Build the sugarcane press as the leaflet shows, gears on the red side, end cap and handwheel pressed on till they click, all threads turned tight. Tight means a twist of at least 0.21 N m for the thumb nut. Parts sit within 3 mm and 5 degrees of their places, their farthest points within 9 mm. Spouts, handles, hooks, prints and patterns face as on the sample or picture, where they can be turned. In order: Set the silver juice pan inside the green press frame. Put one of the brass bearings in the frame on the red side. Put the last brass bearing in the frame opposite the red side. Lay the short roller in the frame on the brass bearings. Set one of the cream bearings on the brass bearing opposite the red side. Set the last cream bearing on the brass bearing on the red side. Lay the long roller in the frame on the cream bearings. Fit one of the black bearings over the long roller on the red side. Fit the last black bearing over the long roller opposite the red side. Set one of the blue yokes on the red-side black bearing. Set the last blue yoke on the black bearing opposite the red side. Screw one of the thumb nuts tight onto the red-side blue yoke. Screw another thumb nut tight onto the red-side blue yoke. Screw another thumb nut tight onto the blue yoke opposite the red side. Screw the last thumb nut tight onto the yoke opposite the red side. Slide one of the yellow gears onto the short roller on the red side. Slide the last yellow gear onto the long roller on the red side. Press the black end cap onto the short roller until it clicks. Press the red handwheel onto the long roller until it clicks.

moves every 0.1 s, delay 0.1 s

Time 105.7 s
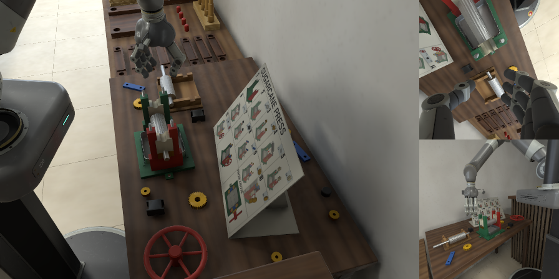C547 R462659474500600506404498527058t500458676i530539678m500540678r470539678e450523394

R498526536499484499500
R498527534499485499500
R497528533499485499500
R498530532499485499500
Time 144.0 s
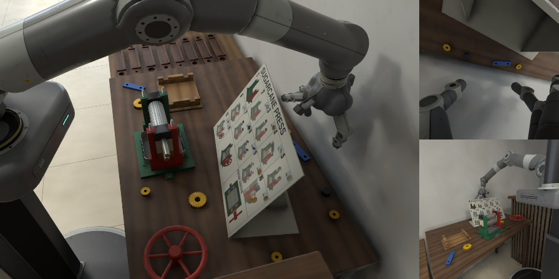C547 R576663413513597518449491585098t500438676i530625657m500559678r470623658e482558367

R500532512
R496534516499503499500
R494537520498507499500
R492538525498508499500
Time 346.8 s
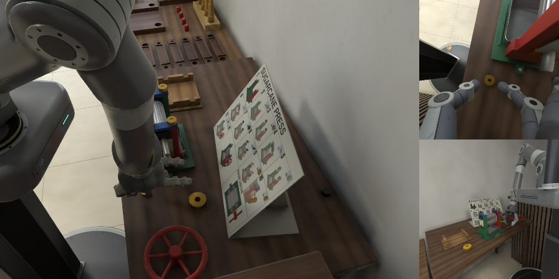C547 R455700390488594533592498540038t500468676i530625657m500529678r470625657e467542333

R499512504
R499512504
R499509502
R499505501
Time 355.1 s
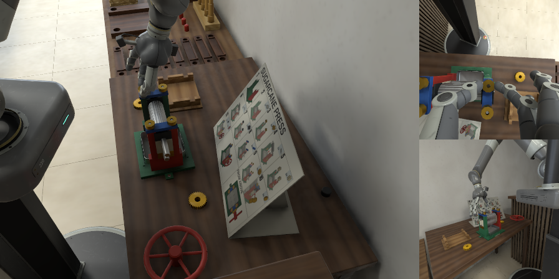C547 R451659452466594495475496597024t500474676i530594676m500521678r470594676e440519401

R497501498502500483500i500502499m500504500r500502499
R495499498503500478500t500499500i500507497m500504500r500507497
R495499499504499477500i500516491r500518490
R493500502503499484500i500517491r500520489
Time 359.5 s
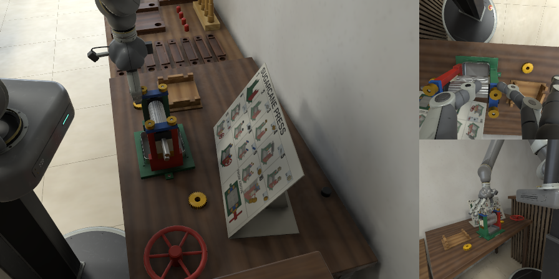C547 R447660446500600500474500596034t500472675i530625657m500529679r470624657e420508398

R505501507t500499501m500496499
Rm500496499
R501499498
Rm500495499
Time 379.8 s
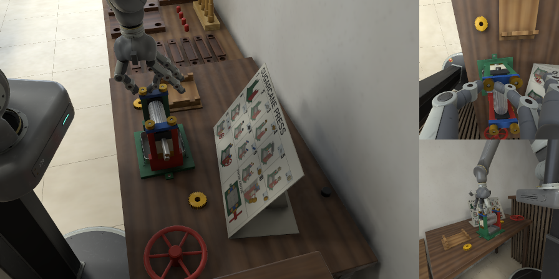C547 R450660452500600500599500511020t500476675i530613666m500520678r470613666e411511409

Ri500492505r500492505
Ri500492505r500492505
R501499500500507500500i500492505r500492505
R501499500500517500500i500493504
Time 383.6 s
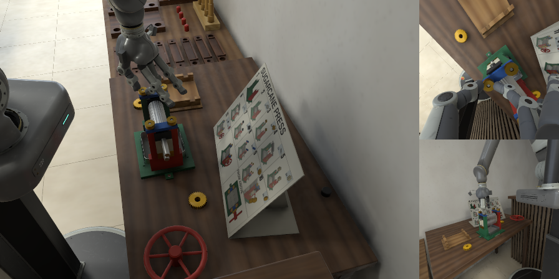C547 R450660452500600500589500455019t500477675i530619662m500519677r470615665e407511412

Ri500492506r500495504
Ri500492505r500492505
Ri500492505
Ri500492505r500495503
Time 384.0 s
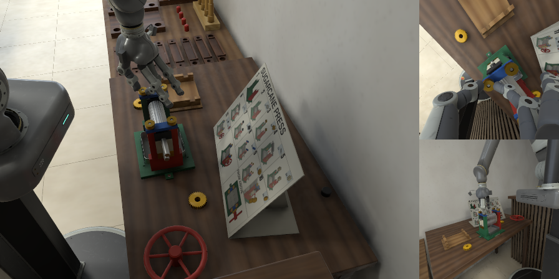C547 R450660452500600500589500455019t500477675i530609669m500519677r470607670e407511412

R501499500500502500500i500492505r500496502
R501499500500511500500i500492504r500496502
R501499500500519500500
R500499500500514499500i500496502r500496502
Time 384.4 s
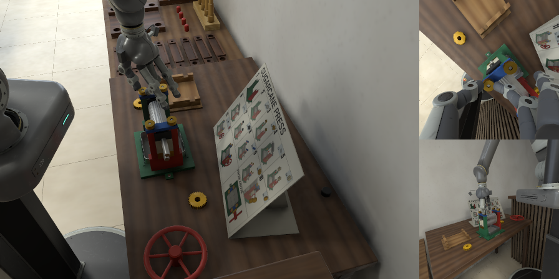C547 R450660452499600500584500446019t500477675i530599674m500519677r470602673e407511412

R501500500500506499500i500496502r500496502
hold
R501500500500502500500
R501500500500503500500i500499500r500498501
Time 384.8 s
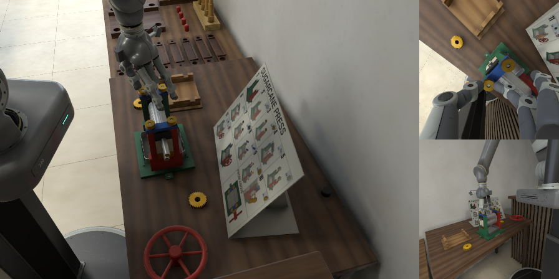C547 R450660452500600500580500440019t500477675i530595676m500519677r470598675e405511413

R501500500500509500500
R500500500500514500500
R500501499499511500500
Rt500523489m500465481r500499500
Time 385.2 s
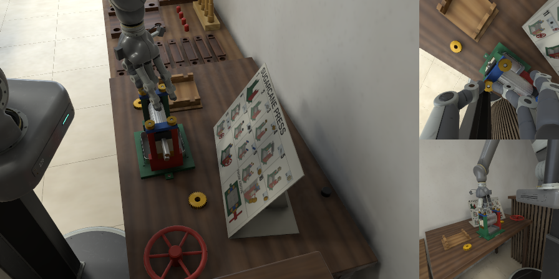C547 R451658452500600500572500431006t500484673i530594676m500514676r470597676e405511413

R496505499
Ri500501500m500466480
hold
R497502498t500511495i500508496m500475488r500507496
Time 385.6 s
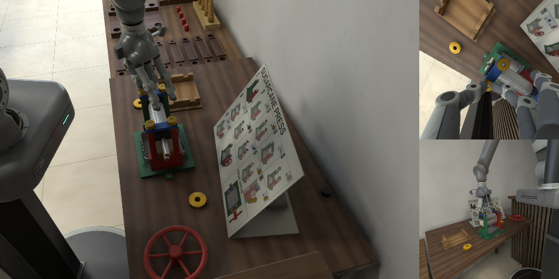C547 R451658452500600500571500430006t500485672i530595676m500514676r470596676e404511413

R497499498t500497501i500517491m500496498r500518490
R496498498t500488503i500522486m500511502r500522487
R496499498500501500500t500485503i500520486m500514502r500519487
Rt500485503i500513490m500516503r500513490
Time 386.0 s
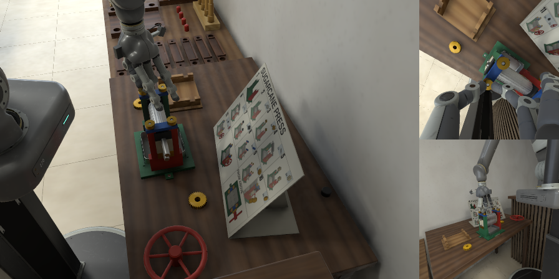C547 R451658452500600500571500429009t500483673i530610668m500515676r470611668e404511412

R500502500t500492501i500509493m500507501r500505495
R501504500t500498501r500505496
R500505499m500499500r500505496
R500504500t500501500
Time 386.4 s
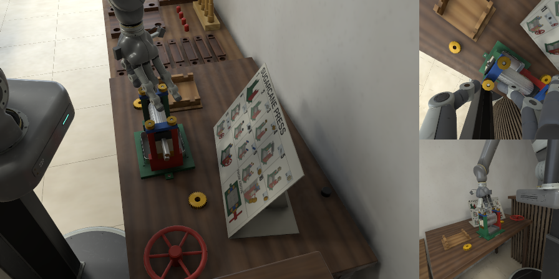C547 R451659451500600500570500429035t500470676i530625657m500528678r470620661e404511413

R500503500r500503497
hold
hold
hold
hold
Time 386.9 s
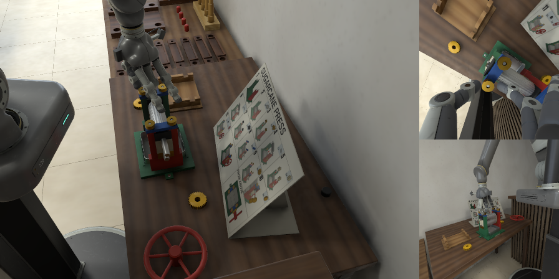C547 R451660451500600500570500429033t500471676i530624657m500527678r470624657e405512414

hold
R499500501
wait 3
R500501499t500505500m500495500
R500502499
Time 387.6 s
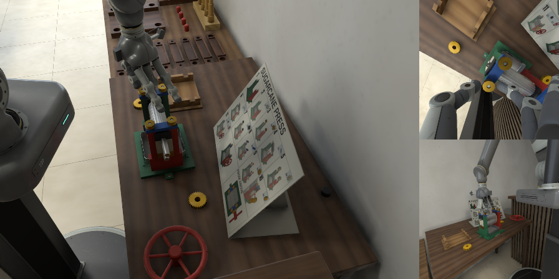C547 R450660452500600500570500429033t500471676i530624657m500527678r470624657e404512414

Rt500505500m500495500
Rt500499500m500495500
Rt500501500m500499500
Rt500511496i500498501m500484494r500497503
Rt500523491i500495504m500469485r500493506
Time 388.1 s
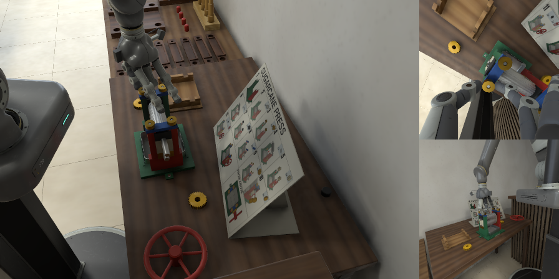C547 R450660452500600500570500429026t500473676i530624658m500522678r470624657e405512414

R500499500t500530486i500492507m500459477
R500499500500503500500t500528487i500493506m500460478r500492506
R500499499500521500500t500528487i500494504m500459478r500492506
R500499499500537500500i500495504r500492506
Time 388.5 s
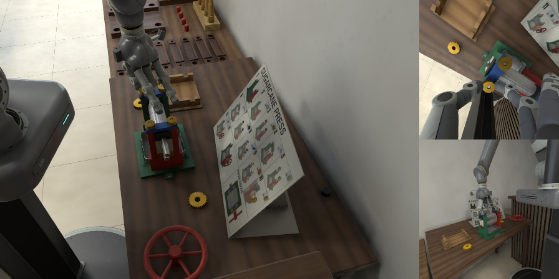C547 R450661452500600500569500428021t500476675i530615665m500520677r470617663e405512414

R500499500500528500500i500497502r500492505
Rt500527488m500461479r500492505
Rr500492505
Ri500498501r500492505
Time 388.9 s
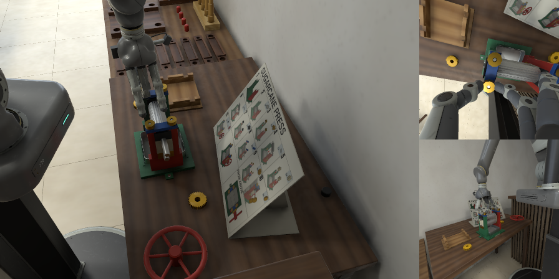C547 R450661452500600499539500408019t500477675i530608670m500519677r470606671e402513417

R500499500500503500500
R500499499500518500500i500497502
R500499499500530500500i500496502
R500499500500522500500
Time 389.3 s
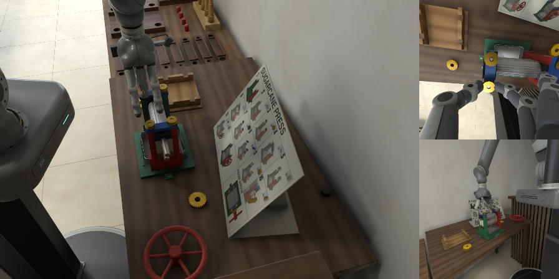C547 R450661452500600499523499403019t500477675i530606671m500520677r470600675e401513417

R501499500500509500500
Ri500497501m500460478
Ri500496502
R500499499501503500500
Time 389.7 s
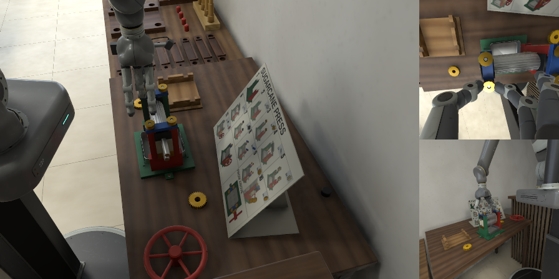C547 R450661452500600499511499401020t500477675i530601674m500520677r470600675e399514418

R500499499501508500500i500496502
R501499500500513500500
R500500500500511500500
hold
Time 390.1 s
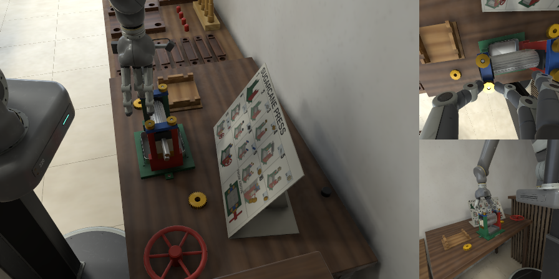C547 R451660452500600499502499400019t500477675i530597675m500520677r470600675e398514419

R497499500i500498501
hold
Rt500520492i500499500m500469485
Rt500507498m500489496
Rt500499500i500501499m500501500
R497500500t500498500m500502500
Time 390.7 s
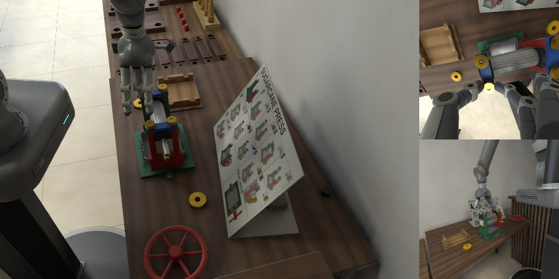C547 R451660452500600500497500400020t500477675i530595676m500521678r470600675e398514419

Rt500497500m500502500
Ri500501500
hold
Rt500499499
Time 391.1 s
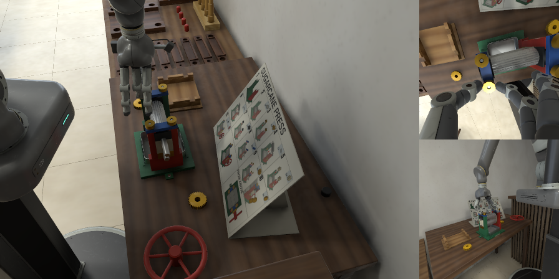C547 R451661452500600500497500400026t500474675i530597675m500524678r470600675e398514419

hold
hold
Rt500501500m500499499
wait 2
Rt500502501i500528481m500501500r500525482
hold
Rt500498501i500522484
R500500499t500507497i500504497m500485495r500504497
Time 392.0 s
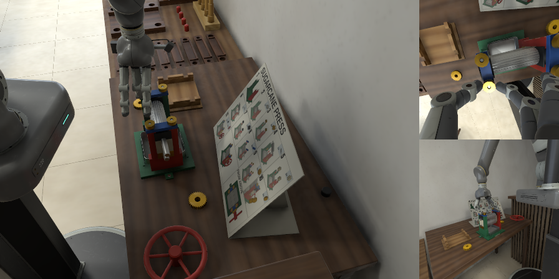C547 R451661452500600500498500400027t500475675i530617663m500524677r470617663e398514419

Rt500514495i500492506m500475491r500492506
Rt500512496i500492506m500480493r500492506
Rt500512496i500492506r500492506
Rt500513496i500492505r500492505
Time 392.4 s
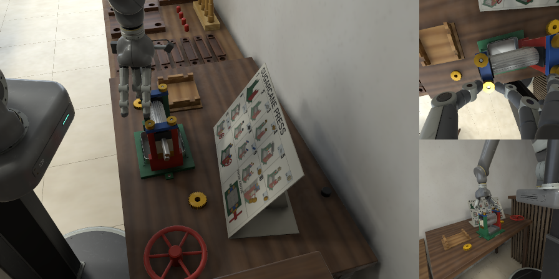C547 R451661451500600500497500400022t500475675i530619662m500521676r470618662e398514419

R499499501i500492505m500481493r500492505
Rt500514495i500492505m500479492r500492505
Rt500515494i500492505m500476490r500492505
Rt500518493i500492505m500472488r500492505
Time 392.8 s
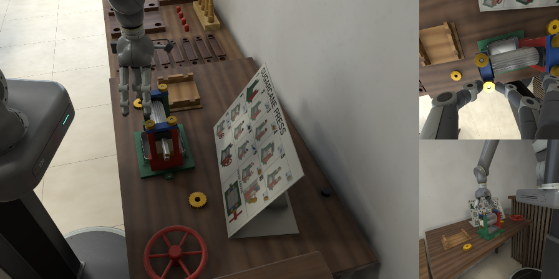C547 R451661452500600500498500400022t500476675i530608669m500521677r470608669e398514419

Rt500521491i500492504m500468485r500492504
R499499500500507500500t500525489i500491504m500462481r500492504e494502504
R499499500500520500500t500526488m500460479r500494503e494502504
R499499500500522500500t500527488e499500500
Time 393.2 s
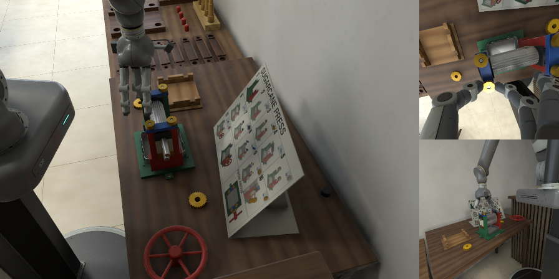C547 R451661451500600499494499400021t500476675i530598674m500520677r470599674e397515420

R499499500500512500500r500498501
R499499501
hold
hold
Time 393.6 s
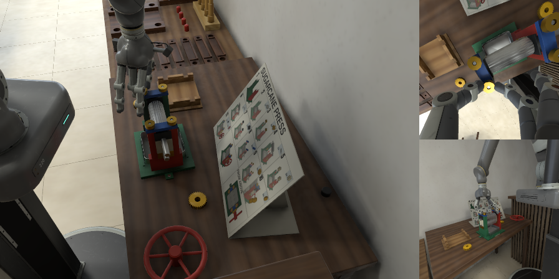C547 R451661451500600499474499403019t500477674i530595676m500520677r470595676e396515420

R499499501501512500500
R499499501501522500500e496501501
R500499500500516500500
R501499500500506500500
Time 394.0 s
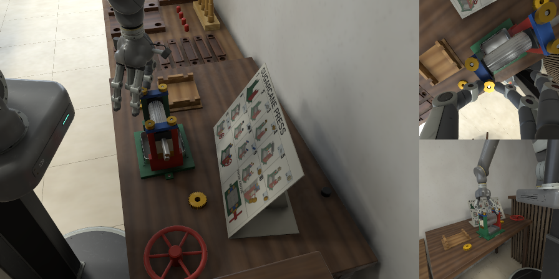C547 R450661452500600500459500409019t500478674i530595676m500520677r470595676e396515421

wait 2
Rt500513495m500479491
Rt500501500m500499500
Rt500498500m500501500
R500498499t500497500m500502500
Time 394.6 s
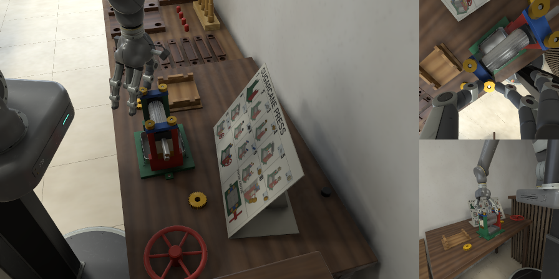C547 R450661452500600499455499411020t500478675i530595676m500521677r470595676e395515421

R500497499500497500500t500496500m500502500
R499495500500491500500t500492500i500509496m500508500r500508496
R499490501500484500500t500483501i500516492m500517501r500519490
R498486502500477501500t500483501i500521488m500517501r500520488
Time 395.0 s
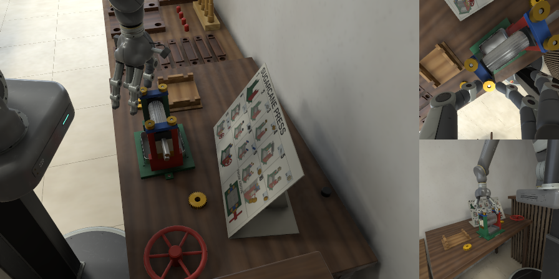C547 R450659452500600500460500408029t500473675i530596675m500525677r470596676e395514419

R497485502500474501500i500518488r500516489
R498485504500474501500t500493500i500514490m500506500r500511491
R496487506500474502500i500509493r500509492
R495489507500475501500r500507495
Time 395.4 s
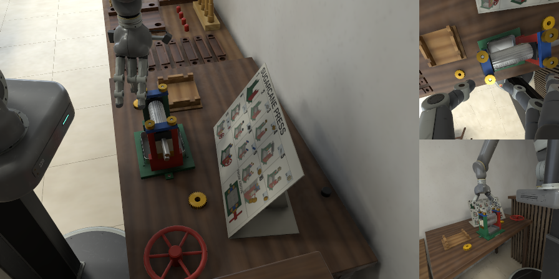C547 R449653453499600500497500400061t500457676i530619662m500541678r470618663e397511413

R495491508500475501500i500502498
R494493510500474501500
R494496511499475501500i500501499
R494499511499475501500i500503497
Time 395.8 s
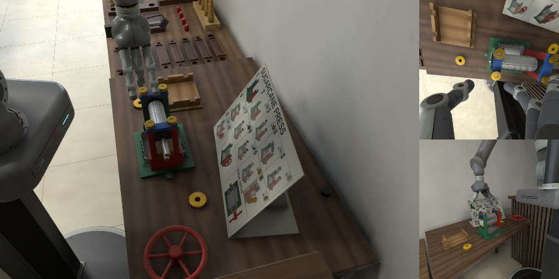C547 R447649457498600499536500407063t500456676i530623659m500542678r470625657e399509410

R494501511500474501500
R494502511500475501500
R494503510499475501500
R494505510499475501500
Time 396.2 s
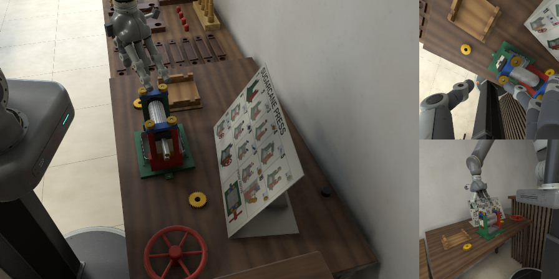C547 R445649461498600497569499428063t500456676i530622659m500542678r470625657e400510411

R495506510499475501500
R496505510500475501500
R495505510500474501500
R495506510499474500500
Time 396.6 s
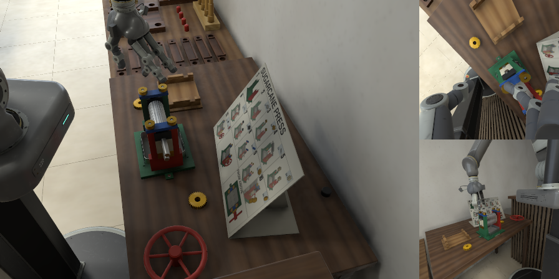C547 R442651466498600494591500460063t500456676i530622659m500542678r470624657e402512414

R495506509499475500500
R495506509499475500500
R496506508500475500500
R496506508500475500500
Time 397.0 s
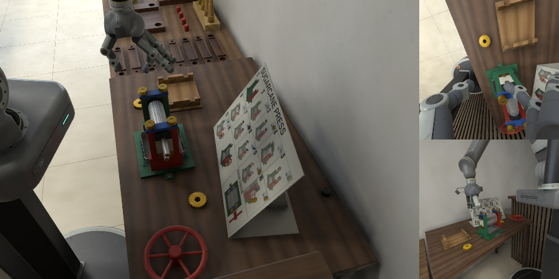C547 R440654470500600492600500498063t500456676i530622659m500542678r470624657e404514417

R496507508499475500500
R496507509499475500500
R496507508499475500500
R496507508499475500500
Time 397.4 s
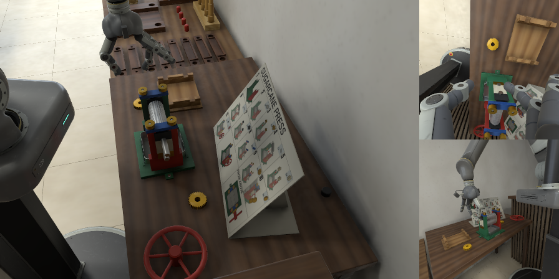C547 R438657474503600492593500537063t500456676i530622659m500542678r470624657e405516420

R496507508500475499500
R496507507500474499500e499504505
R496507507499474500500
R496507507499477500500
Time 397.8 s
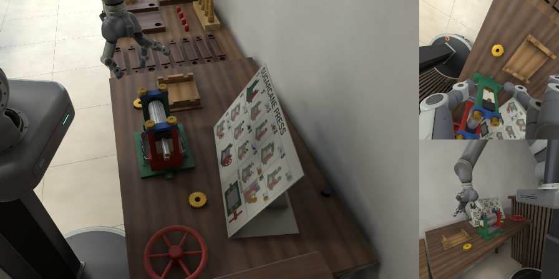C547 R437660477507600493575500566063t500456676i530622659m500542678r470624657e406517422

R498505504500486499500
hold
hold
hold
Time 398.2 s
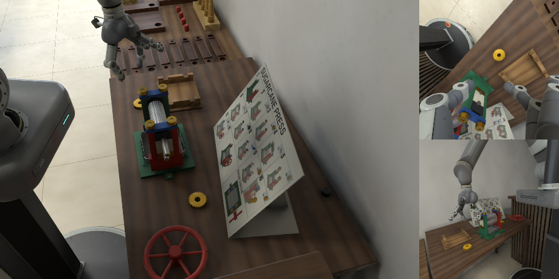C547 R436662480509599494554500584063t500456676i530622659m500542678r470624657e406519423

R499503503500489500500
R497507506500478500500
R496508507500475500500
R497508507500475499500
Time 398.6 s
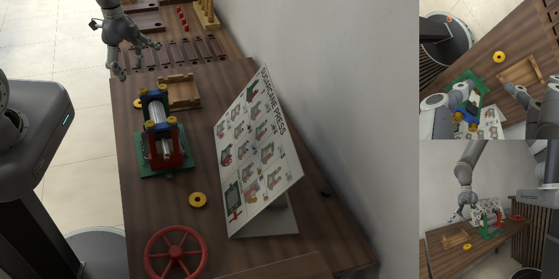C547 R435664481510599495539500592063t500456676i530622659m500542678r470624657e408519424

R497508507500474499500
R496509507500474499500
R497509506500475499500
R498509506500475499500
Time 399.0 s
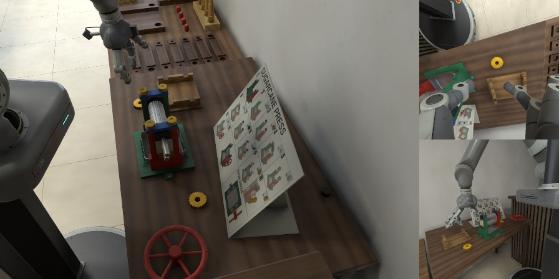C547 R434667484513599500501500600063t500456676i530622659m500542678r470624657e410521426

R498508506501475499500
R498509506501475499500
R498509506500474499500
R498510506500474500500
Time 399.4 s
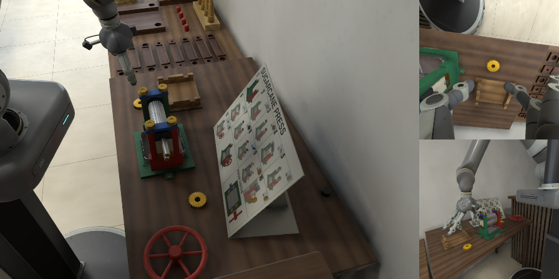C547 R433671487513599504467500594063t500456676i530622659m500542678r470624657e413523427

R499510506501475500500
R499510505501475499500
R498510505501475499500
R499511505501475500500
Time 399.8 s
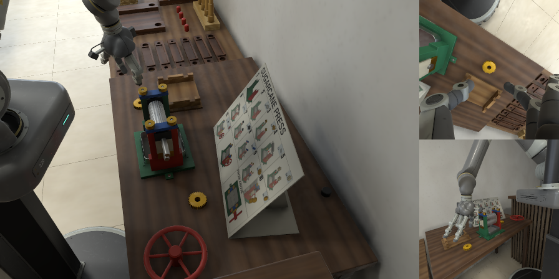C547 R432676490511599510429501571063t500456676i530622659m500542678r470624657e419526428

R500512504501475500500
R501512503501474500500
R501512503501474500500
R502512502502475500500
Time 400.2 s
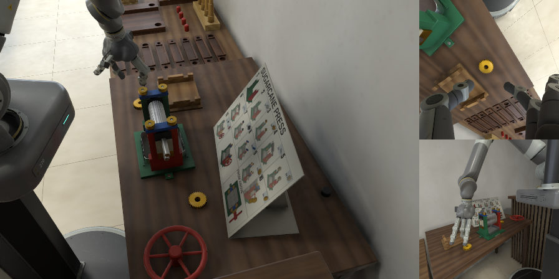C547 R432681492507599515407501538063t500456676i530622659m500542678r470624657e426530429

R503512501502475500500
R503513501501475500500
R503513500501475501500
R504514499501474501500
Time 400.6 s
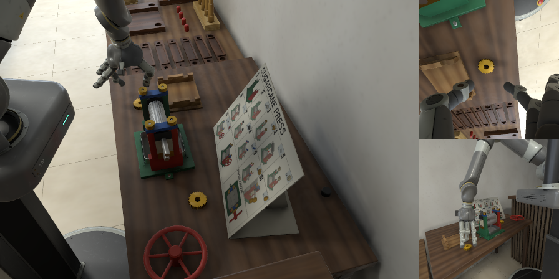C547 R433687493501598518400501500063t500456676i530622659m500542678r470624657e437535428

R505514498501474500500
R505514498501475500500
R505513497501475501500
R506513496501475501500
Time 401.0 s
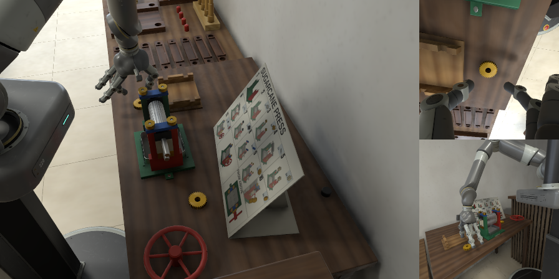C547 R435693492493598517408500461063t500456676i530622659m500542678r470624657e450544424

R506512496501479501500
R504510497501484501500
R502508498500489500500
R501507499500494500500
